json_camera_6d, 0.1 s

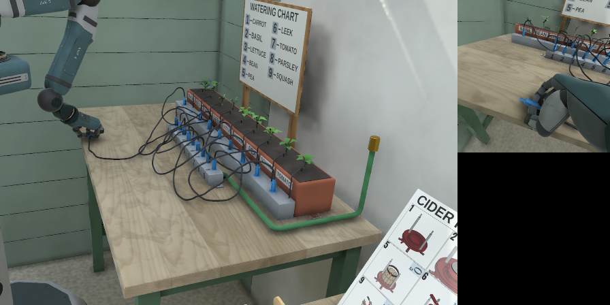R -503 -53 1588, -22 61 76, 95 -3 30, 1, tips 18 36 105, 19 59 107, 7 45 62. Base. Camera 1427, 6 -92 -39
{"arm": {"position": [-0.503, -0.053, 1.588], "rotation": [-0.203, -0.788, 0.581, 0.954, -0.027, 0.298], "gripper": 0.001, "thumb": [0.018, 0.036, 0.105], "index": [0.019, 0.059, 0.107], "middle": [0.007, 0.045, 0.062]}, "base": [0.000, 0.000, 0.000]}

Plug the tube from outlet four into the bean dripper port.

{"arm": {"position": [-0.497, -0.079, 1.576], "rotation": [-0.219, -0.778, 0.589, 0.953, -0.041, 0.301], "gripper": 0.000, "thumb": [0.018, 0.041, 0.103], "index": [0.019, 0.053, 0.104], "middle": [0.007, 0.045, 0.062]}, "base": [0.000, 0.000, 0.000]}
